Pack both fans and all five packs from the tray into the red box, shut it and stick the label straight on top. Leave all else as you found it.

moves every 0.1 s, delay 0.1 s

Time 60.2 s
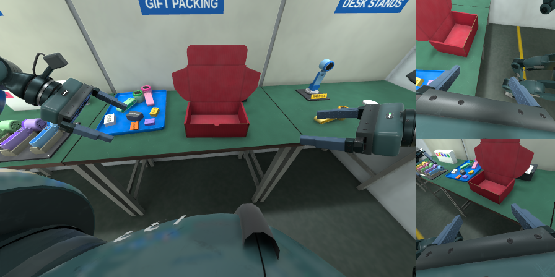C545 R561557314439549563569493572110e606592241 L437560327573567515506515401110e373569263

hold
R500498500 L500498500
R500492500e500492500 L500492500e500492500
R500485500e500484499 L500485500e500484500
R500479500e500479500 L500479500e500479500
R500474500e502476503 L500474500e499476502
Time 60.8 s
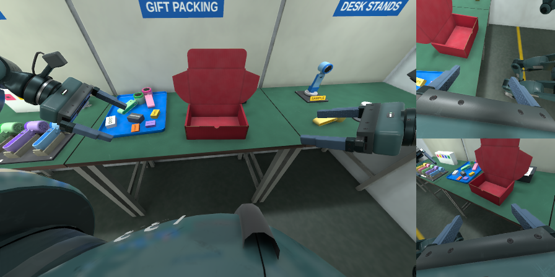C545 R561556314439549563569493572110e607593241 L437559327573567515506515401110e373570263

R500474500e502476504 L500474500e499476502
R500479500e500479500 L500479500e500480500
R500480500e499480499 L500480500e500480499
R500479500e500479499 L500479500e500479500
R500479500e500479500 L500479500e500479500
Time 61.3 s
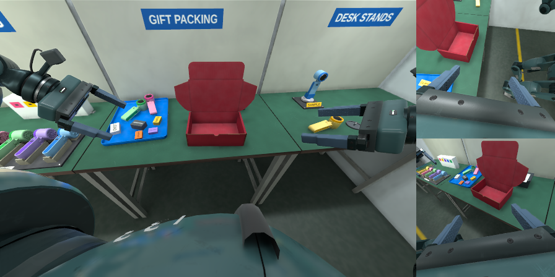C545 R561555314439549562569493572110e607592242 L437558327573567515506515401110e373570264

R500479500e500479500 L500479500e500479500
R500480500e500480500 L500480500e500479500
R500482500e499481499 L500482500e500481499
R500487500e497485495 L500487500e501485497
R500494500
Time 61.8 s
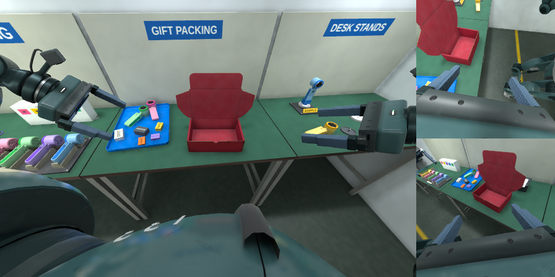C545 R561555314439549563569493572110e607592242 L437559327573567515506515401110e373569264

hold
L500500500
hold
hold
hold
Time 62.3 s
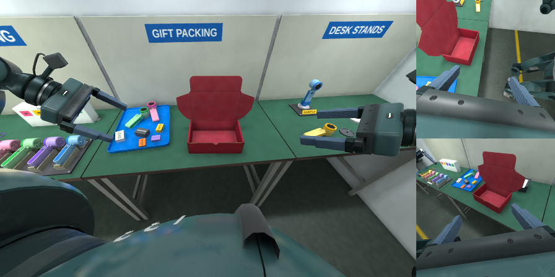C545 R561556314439549562569493572110e606592241 L436560327573567515506515401110e373569263

L500500501
L500500503502500501500
L500501505505500501500
L500503508507500502500
L500504512509500503500
L500504515512500504500
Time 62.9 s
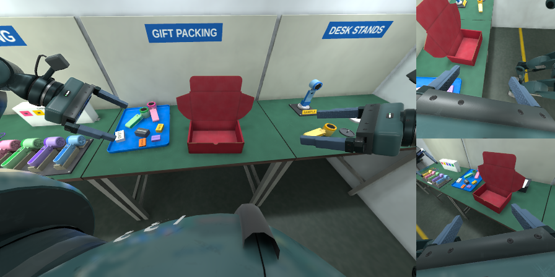C545 R561556314439549563569493572110e606592241 L436561329571567520506523403110e374570263

L499503517514500505500
L498503519516500507500
L498503522519501508500
L498502524522501510500
L496499525524502511500
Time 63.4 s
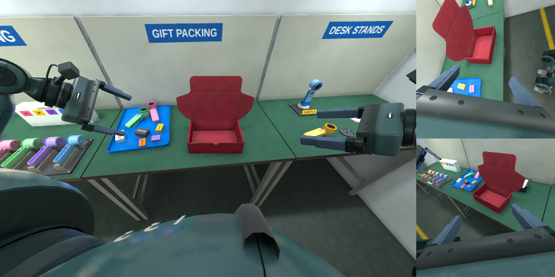C545 R561556314439549563569493572110e606592241 L436562340563566540500551414110e374571264

L496497526526502513500
L495494527528503516500
L495491527530503519500
L496487526531504521500
L497482525533504523500
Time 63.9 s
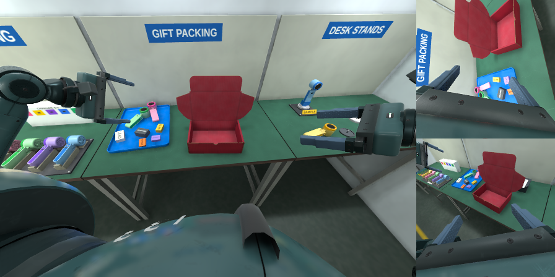C545 R561556314439549563569493572110e606592241 L434559354548554569476584451110e375574264

L497477522535504525500e505508500
L499472518536504528500e506510501
L501468515537503530500e505508501
L503465511537502531500e504507501
L503462507536500530500e504506501
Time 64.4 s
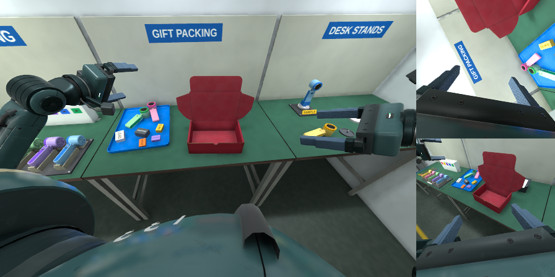C545 R561557314439549563569493572110e606592241 L433545364534521592432573509110e377577264

L504461503535498528500e504506501
L506462499534497526500e504506501
L509464495533497524500e504506501
L512466491533497524500e503505501
L517470487532498524500e503505501
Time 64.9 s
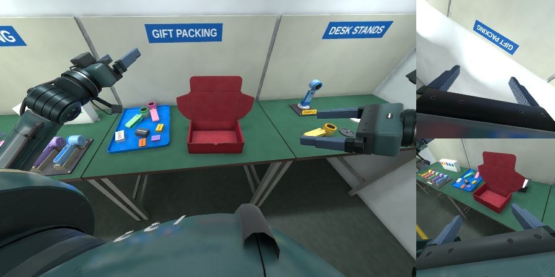C545 R561557314439549563569493572110e606592241 L438523363532472591407508535110e379580265

L523476483531499526500e504505502
L528482479530500527500e504505501
L532489476530500528500e503505501
L536497475529500530500
L539507474528501531500
